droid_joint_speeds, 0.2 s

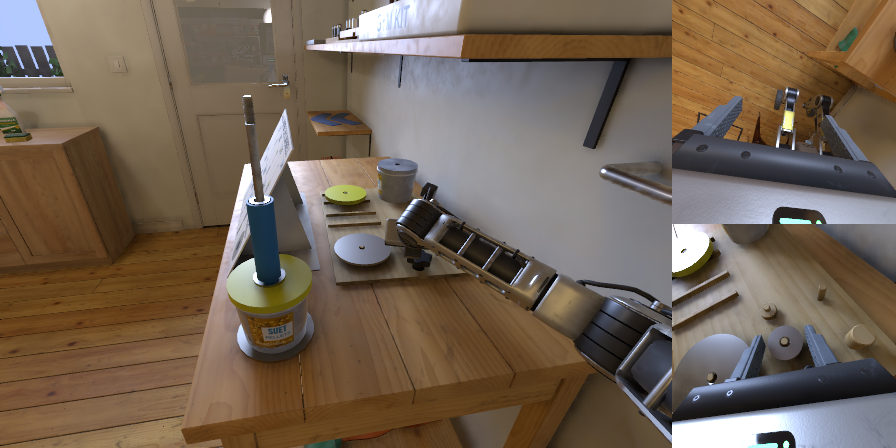R joints 47 46 -42 81 19 -71 -121, 621 -435 30, 62 -43 -66, -57 -82 0, 56. L joints 110 57 -79 122 -65 107 -109, 326 209 220, 0 0 -100, 0 -100 0, 110. Torso joints 338. Base. Camera 123 -36 418, 80 -35 -48, -40 -92 0

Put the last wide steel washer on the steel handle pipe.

[0.00, 0.00, 0.00, -0.01, 0.00, 0.00, 0.00, 0.66, 0.00, 0.00, 0.00, 0.00, 0.00, 0.00, 0.00, 0.00, 0.000, 0.000, 0.000, 0.00]
